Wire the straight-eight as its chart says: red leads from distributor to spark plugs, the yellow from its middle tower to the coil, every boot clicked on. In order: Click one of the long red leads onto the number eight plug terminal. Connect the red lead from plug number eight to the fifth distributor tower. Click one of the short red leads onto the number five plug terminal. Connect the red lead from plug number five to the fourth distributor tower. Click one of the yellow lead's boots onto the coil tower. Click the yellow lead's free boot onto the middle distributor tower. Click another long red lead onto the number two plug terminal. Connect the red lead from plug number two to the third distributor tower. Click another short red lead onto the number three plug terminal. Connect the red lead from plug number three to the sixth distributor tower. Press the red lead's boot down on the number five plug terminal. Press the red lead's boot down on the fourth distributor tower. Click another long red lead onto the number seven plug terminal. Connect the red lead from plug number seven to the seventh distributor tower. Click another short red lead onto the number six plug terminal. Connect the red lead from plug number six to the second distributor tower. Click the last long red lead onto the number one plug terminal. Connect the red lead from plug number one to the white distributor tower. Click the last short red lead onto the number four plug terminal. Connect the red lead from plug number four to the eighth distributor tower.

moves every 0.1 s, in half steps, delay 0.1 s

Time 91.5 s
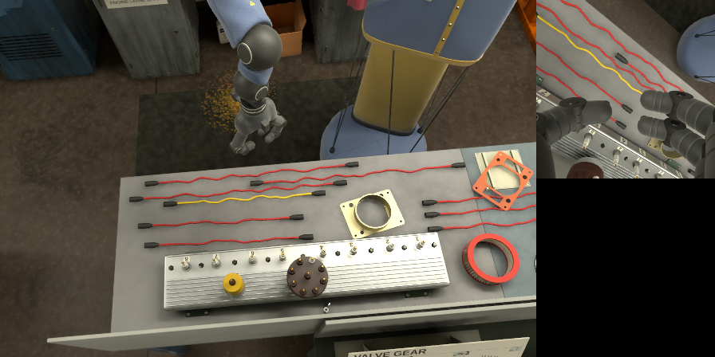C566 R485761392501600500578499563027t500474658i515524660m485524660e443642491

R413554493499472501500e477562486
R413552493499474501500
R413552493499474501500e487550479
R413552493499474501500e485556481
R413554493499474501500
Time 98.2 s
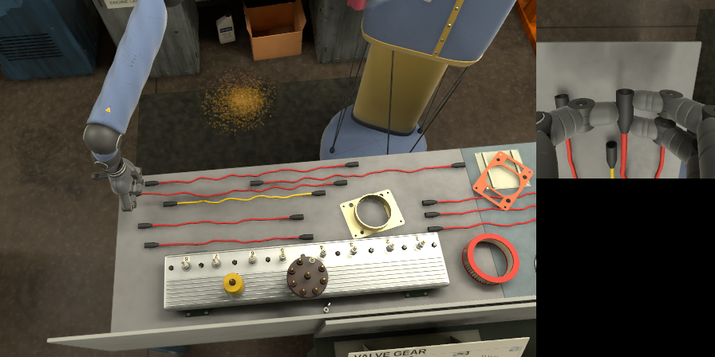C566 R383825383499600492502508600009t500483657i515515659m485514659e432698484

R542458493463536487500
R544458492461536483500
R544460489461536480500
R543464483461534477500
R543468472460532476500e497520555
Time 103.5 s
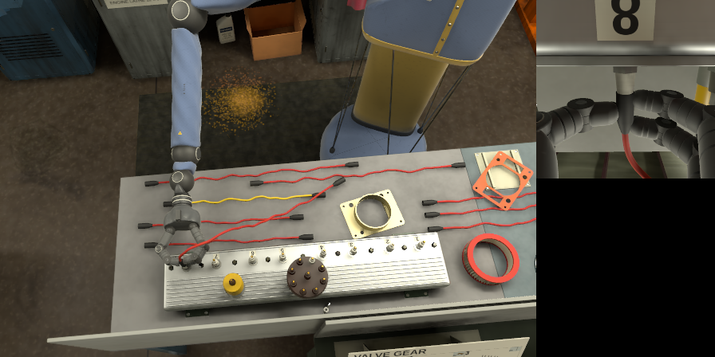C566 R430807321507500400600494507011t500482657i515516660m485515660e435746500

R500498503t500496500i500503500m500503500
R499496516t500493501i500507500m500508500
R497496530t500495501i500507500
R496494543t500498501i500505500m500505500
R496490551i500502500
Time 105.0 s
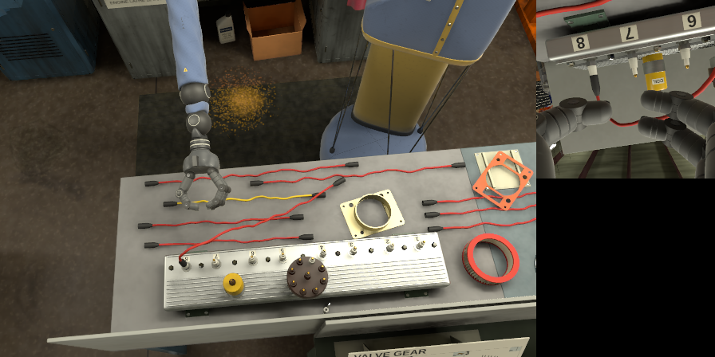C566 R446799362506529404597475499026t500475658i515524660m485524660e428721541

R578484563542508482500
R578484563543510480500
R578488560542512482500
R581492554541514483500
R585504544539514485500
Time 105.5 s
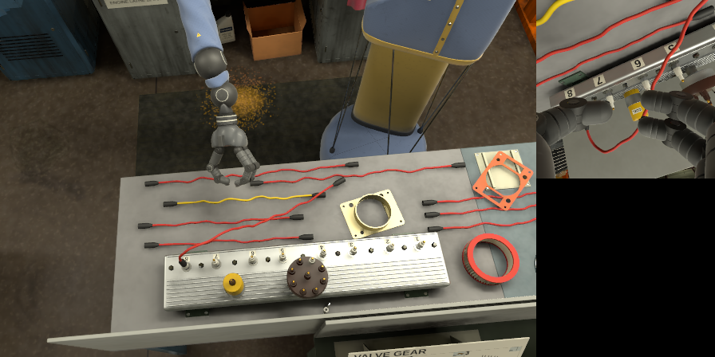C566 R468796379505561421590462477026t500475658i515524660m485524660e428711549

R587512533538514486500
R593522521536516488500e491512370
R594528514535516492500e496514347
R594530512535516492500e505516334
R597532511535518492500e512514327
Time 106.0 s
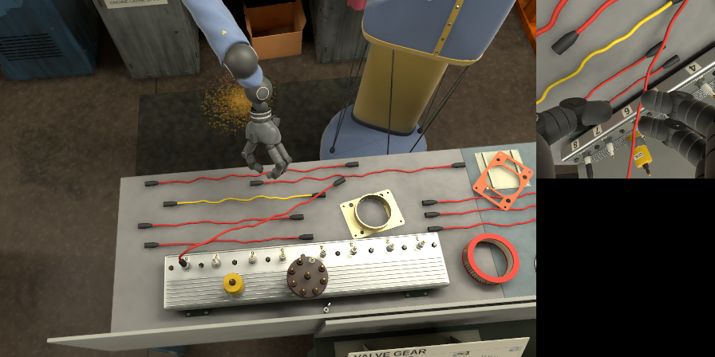C566 R493800388504582443579463452026t500475658i515524660m485524660e426713526

R597530511535518495500e525510317
R597530511534518496500e536506316
R595530510534520496500e546502320
R594530512532520498500e556482324
R591530512531518499500e566480334
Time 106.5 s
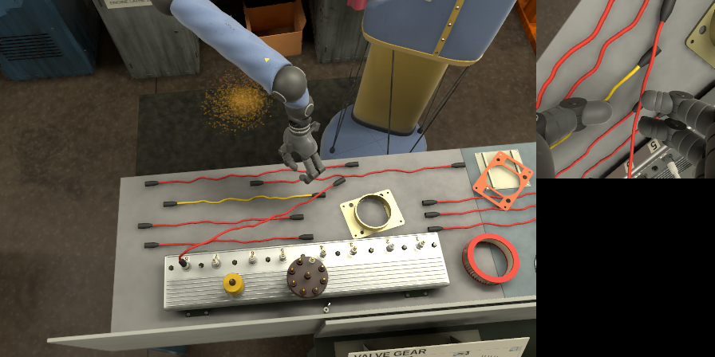C566 R520810392503595470567476430026t500475658i515524660m485524660e432714484

R589532510531518499500e573468341
R571544498528516499500e577460358
R546554486524514501500e569460383
R525550482517510500500e554472414
R510534487510506501500e538492445
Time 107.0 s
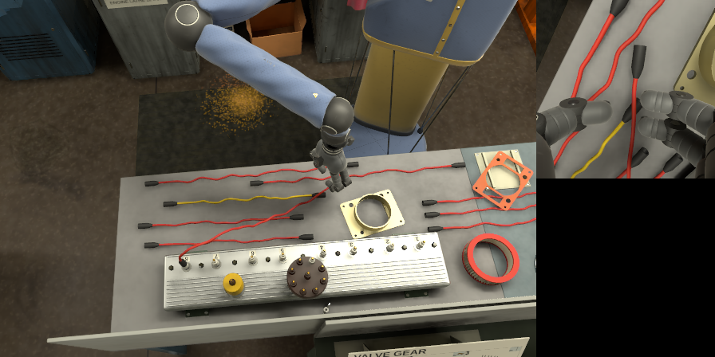C566 R540821392500600495554496416026t500475658i515524660m485524660e449704447

R503516494e522504471
Re511510488
hold
hold
hold
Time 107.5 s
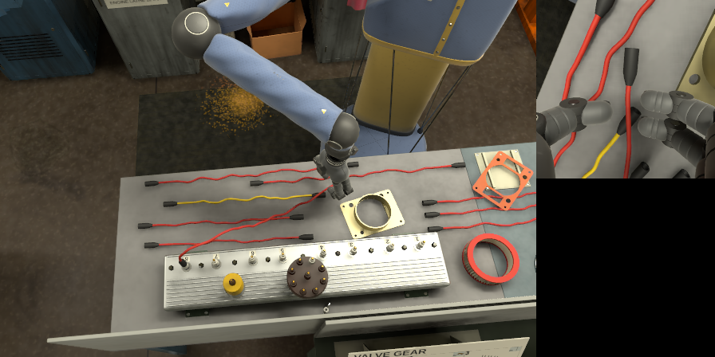C566 R542826390500600500552500415026t500475658i515524660m485524660e454702441

hold
hold
R499498501
hold
hold
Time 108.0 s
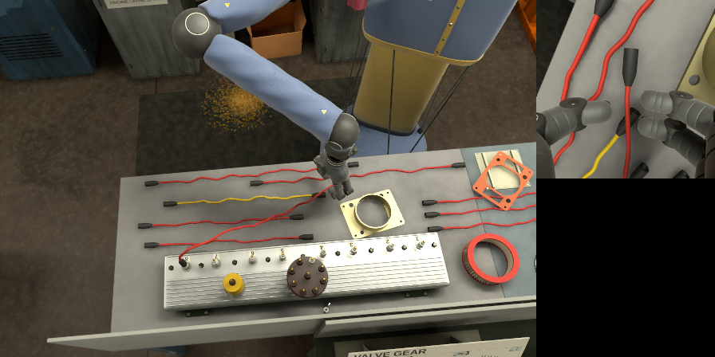C566 R542826390500600500552500415026t500475658i515524660m485524660e454703441

hold
R519522512497502497500t500505500i500495500m500496500
R535542522493502493500
R536544523493500493500m500496500
R527534518494500495500t500503500i500495500m500496500
R516526509i500495500m500496500
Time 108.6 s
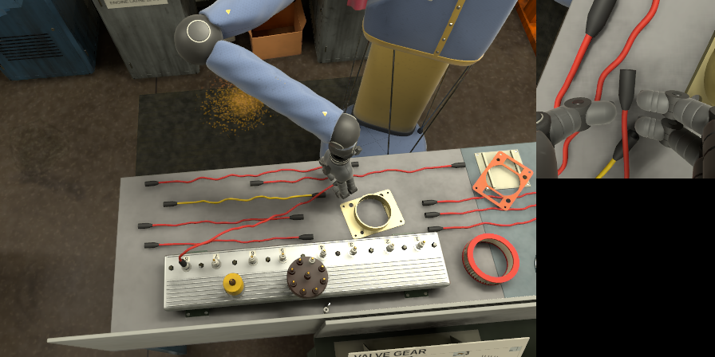C566 R547832392503600497551496414019t500479658i515520660m485521660e454709441

R506518505t500502500m500496500
R503510503499500499500t500499500i500495500m500496500
Ri500501500m500496500
R500506503m500496500
Rt500499501m500496500
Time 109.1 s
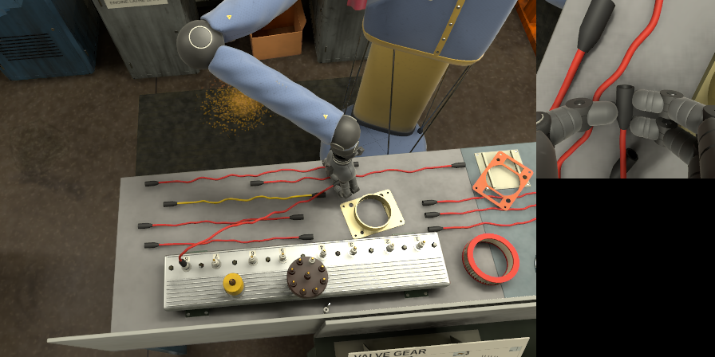C566 R550837394504600495551493414012t500480658i515515660m485516660e454713441

Rt500503500i500497499m500498499
R499502504
R499498504t500504500i500496499m500498499e504496493
R500494503t500504499i500496499m500497499
R500488503t500504498i500495498
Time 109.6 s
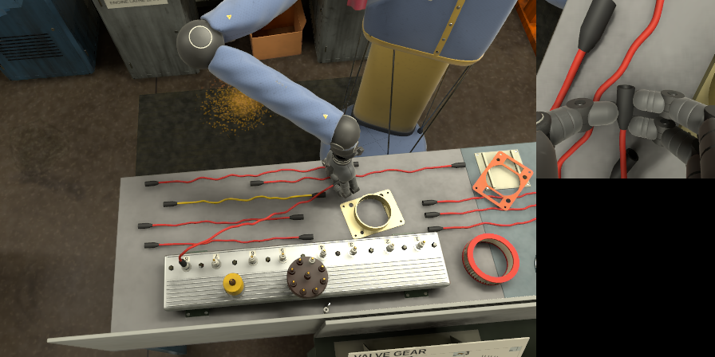C566 R550837394504600495551493414011t500481658i515516660m485514660e454712441

R499480504t500505498i500495498m500495498
R497468503t500503499i500497499m500497499
R499460501m500498499
R499466501
R500478503
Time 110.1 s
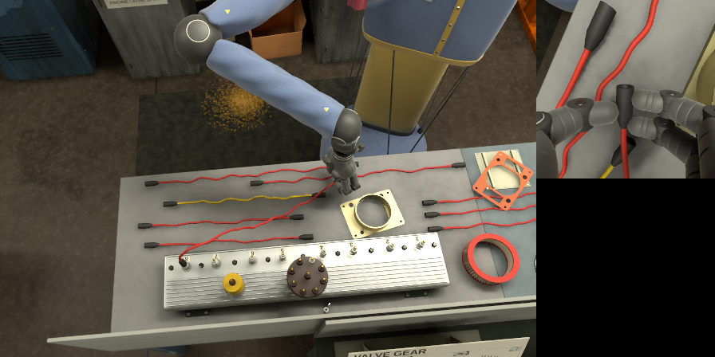C566 R550830394505600494551493414010t500481658i515515660m485513660e453708442

R499490501
R499496501
hold
hold
hold
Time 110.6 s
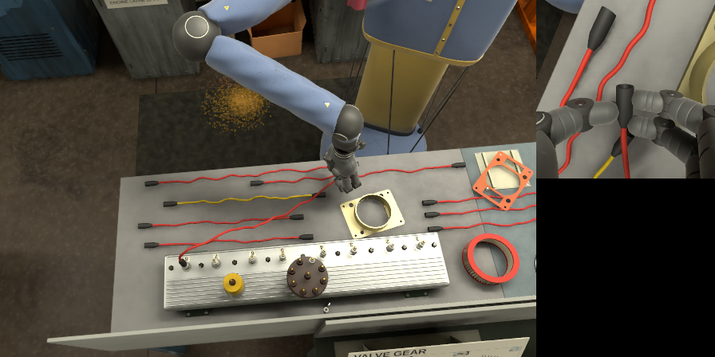C566 R550827394505600495551493414010t500481658i515515660m485513660e453706442

hold
R500502503
hold
hold
hold
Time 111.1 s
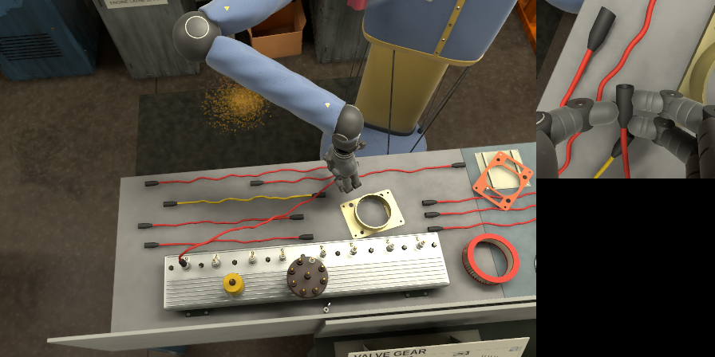C566 R550827394505600495551493414010t500481658i515515660m485513660e453706442

hold
R496494502493496499500
R490486499487490499500
R482476499477482498500
R477468495467474497500e455500571
R473464494460470498500e445506591
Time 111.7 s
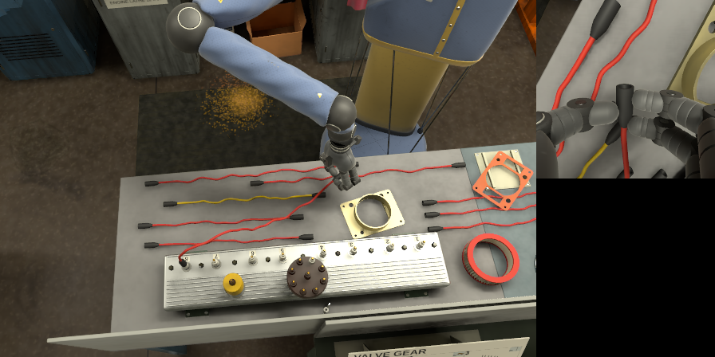C566 R548823393507598482560482422010t500481658i515515660m485513660e449705448

R471460492458468498500t500503499i500497499m500497499e439514611
R470460491455470501500t500504499i500496499e443524622
R470462491453470503500e450534632
R471462489456472505500t500505498m500495498e456540631
R473464485456474508500t500506497i500495498e467542625
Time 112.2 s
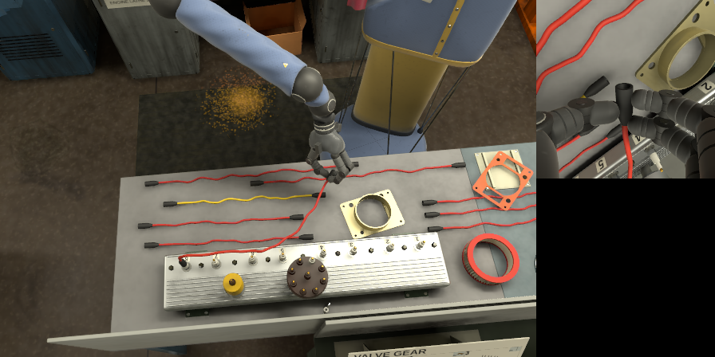C566 R540812389515584449579459455009t500482659i515514660m485513661e433708479

R470468474455476510500m500494497e476542618
R467474468455478510500i500494497m500493496e485544607
R464472460454478511500t500507496
R460472452452480513500
R459474447450482516500
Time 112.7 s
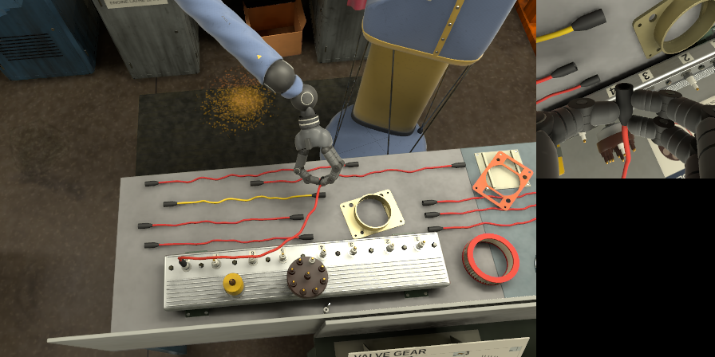C566 R531802379520561424590458490008t500482659i515514660m485513661e427718510

R457472446448484517500t500508496i500493497m500492496
R455474446448486517500e506538505
R453478445450488518500t500509495i500492496m500491495
R445484445454492520500
R435492444461496515500
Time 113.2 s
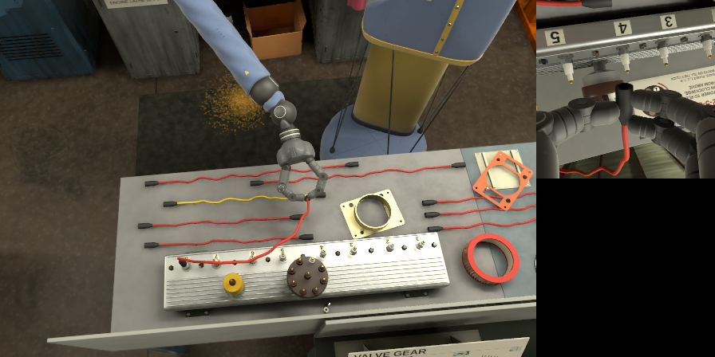C566 R521795364524531408595475517008t500482659i515514660m485513661e428727518

R429500441466498512500t500511494i500491496m500490494e509532464
R426506441471498511500e510528454
R438508444478500509500
R459510447486500506500t500512493i500490495m500488493
R482508450492500503500
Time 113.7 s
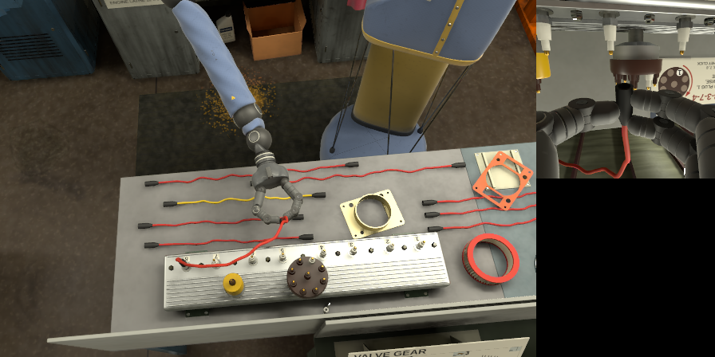C566 R501794346525506403597494524008t500483659i515514660m485513661e430733512

R496508449494502503500t500513493i500489495
R503510448e517522433
R508512447t500514491i500489494m500487492e518520432
R511510453e520522439
R510508463e517520450
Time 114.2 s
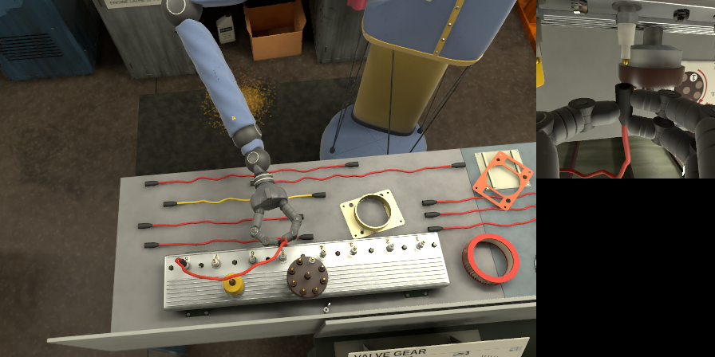C566 R501797331525503403597497525008t500483659i515513660m485513661e433738499

R506504479t500515491i500488494m500486492e513514463
Re508506474
R499498501t500516490i500487493m500485491
R497500503
hold
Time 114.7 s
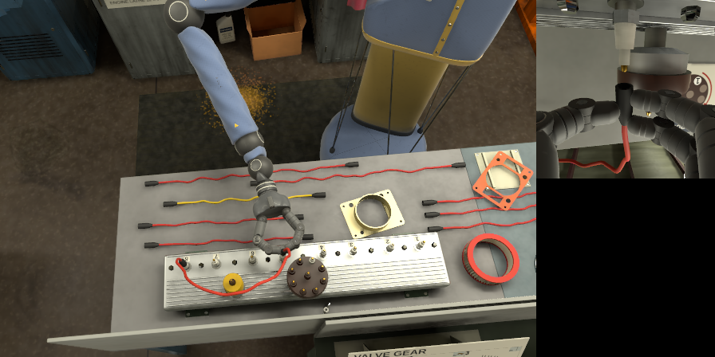C566 R503798326524504403597497524008t500483659i515513660m485513661e434740494

R499502504497500497500t500518489i500486492m500484490
R497506506494500497500
R496510507491500497500
R496510507489500495500
R497514506491500495500
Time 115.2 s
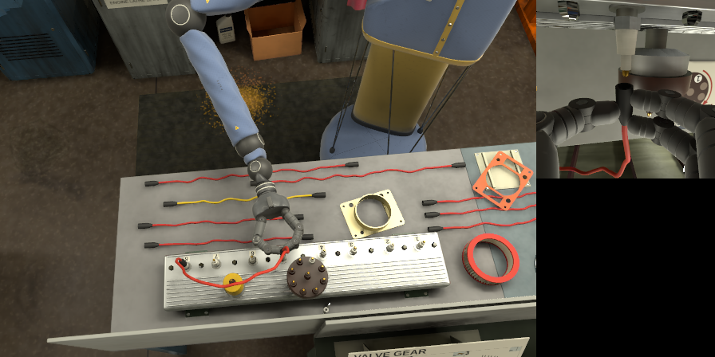C566 R502799327524500403597496524008t500483659i515513660m485513661e435742494

R499516504
R502518504499500499500
R500518503
R497516503
R497516503
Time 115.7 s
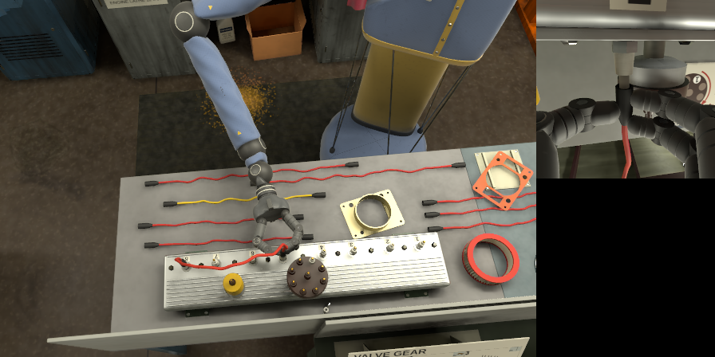C566 R502803327524495403597495525008t500483659i515513660m485513661e437747493

R499516504
R499514504
hold
hold
hold
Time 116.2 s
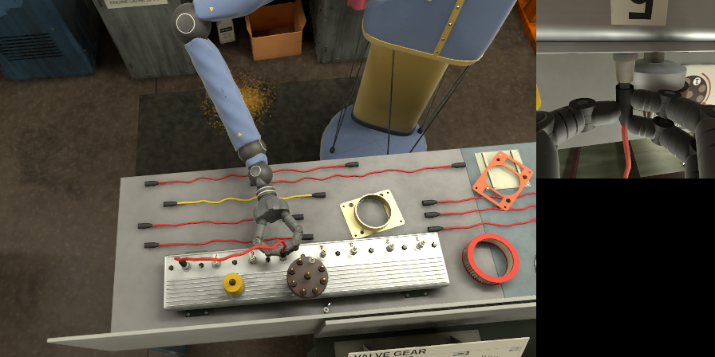C566 R502805327524495403597495525007t500483659i515514660m485513661e438749492

hold
R499504504t500513492i500489495m500487493
R499502504t500505498i500496499m500495498
Rt500499500i500501500m500501500
R499500504t500498500i500502500m500502500
Rt500496500i500503500m500504500
Rt500496500i500504500m500505500
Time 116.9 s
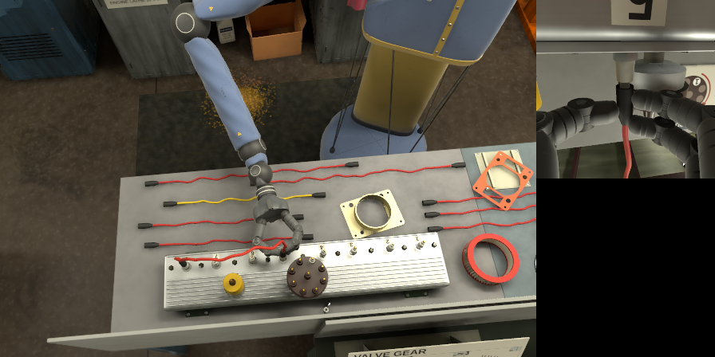C566 R502805328524495403597495525011t500481659i515516661m485514661e438748493

R499498501506500503500t500494499i500507499m500508499
R499498501513502504500t500497499i500505499m500506499
R499498504526502508500
R499498504537504510500e481434491
R500498503544504514500
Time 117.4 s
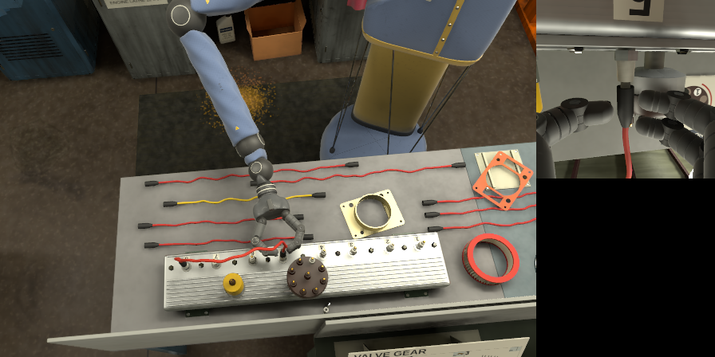C566 R502805327523510403597495522023t500476658i515522660m485522660e435743494

R499498501550506517500
R497498503553506517500
R497498503551506516500
R499498501550506517500
R499498501550506517500e524430399
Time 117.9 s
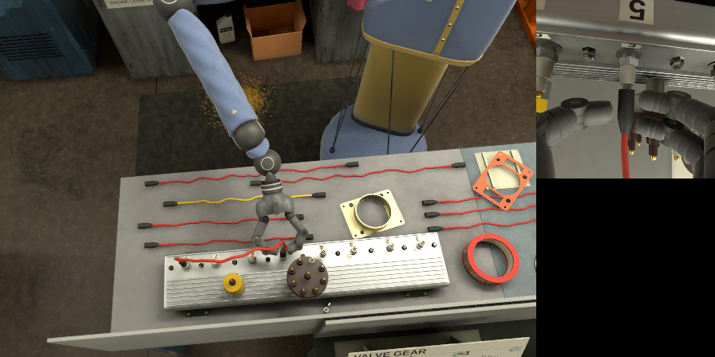C566 R502806328514549414599500516023t500476658i515522660m485522660e432723489

R497496500550508517500
R497496500551510518500
R500498500551510518500
R500498500546508516500
R500498500536506512500
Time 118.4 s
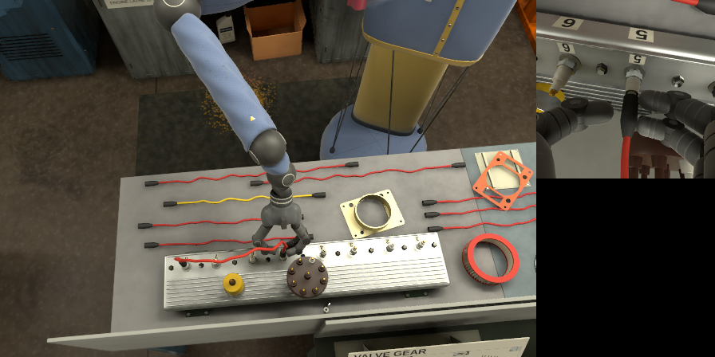C566 R501807328496585447599511510023t500476658i515522660m485522660e440705464

R500498503524506509500
R500500503514504505500m500499499
hold
hold
Rm500499500
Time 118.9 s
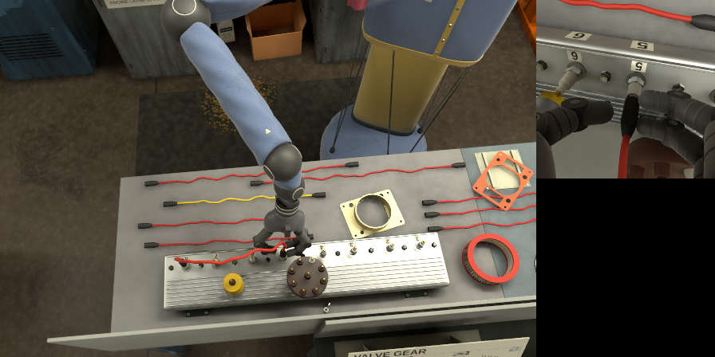C566 R500807329490591460598515509023t500476658i515522660m485522660e447699450

Rt500502500i500498500m500497500
R500500500504500501500t500505500i500495500m500495500e520498467
R501500499510498501500e529490458
R503500500511498503500i500495500m500501500
R501500501509500503500t500503500i500495500
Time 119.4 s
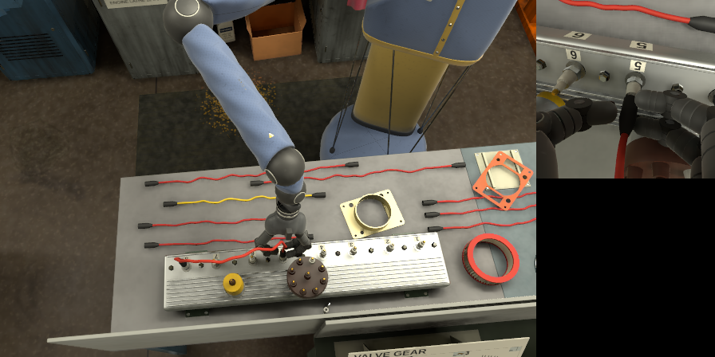C566 R501807328490593465598515511015t500481658i515518660m485519660e449697447

Ri500495500
Rt500503500i500495500
Rt500503500i500495500
Rt500504500i500495500
Ri500495500
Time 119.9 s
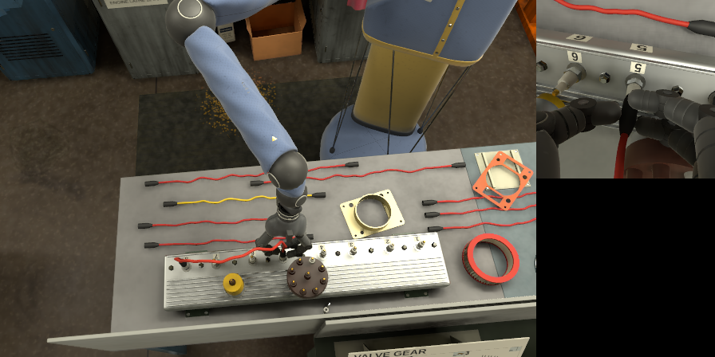C566 R501807328489594467598515511009t500484658i515511660m485521660e451696445

Rt500499500i500499500
Rt500502498i500498498m500496498
Rt500508494i500494495m500491496
Rt500510494i500493495m500490496
Ri500494497
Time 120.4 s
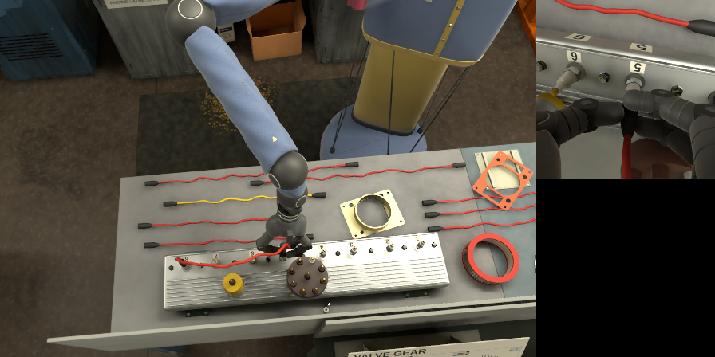C566 R501807328489594467598515511003t500487657i515505657m485520659e451696444

R500498503m500491497
R500496503t500508496i500498500
R501492501i500498500m500490497
R500486500t500511494i500496499m500488495
R500482500t500513492i500494497m500486493
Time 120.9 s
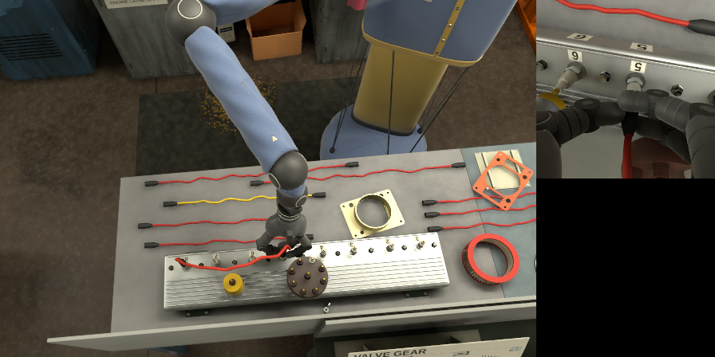C566 R501806328489594467598516511000t500488658i515501656m485520660e451696444

R500478503t500515490i500493496m500484492
R499472504m500484491
R499466504t500513493i500495498m500484493
R499468504t500509495i500498499m500487494
R497478506
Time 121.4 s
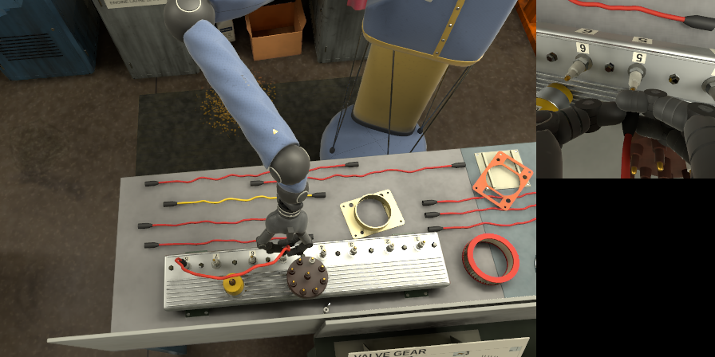C566 R501799328489594467598515511000t500489658i515500657m485520661e451692445

R497488503
hold
hold
hold
R501488501500504500500
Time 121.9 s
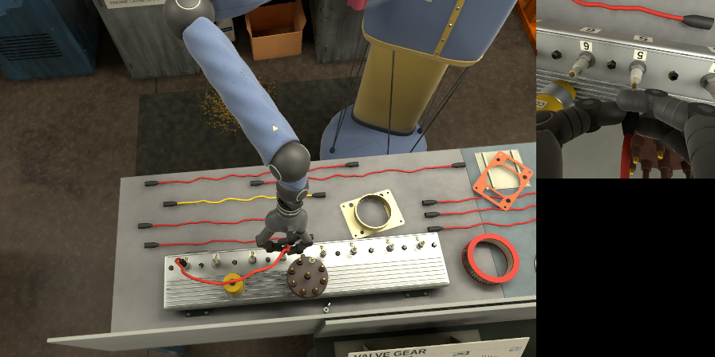C566 R501797328489594467598515511000t500489658i515500657m485520661e451691445

R505472494497512500500
R511452486494520500500
R516438480493526502500
R520442473492526503500t500512493i500495497m500485492e548466443
R522456465494522503500t500514491i500493496m500483491e556448440
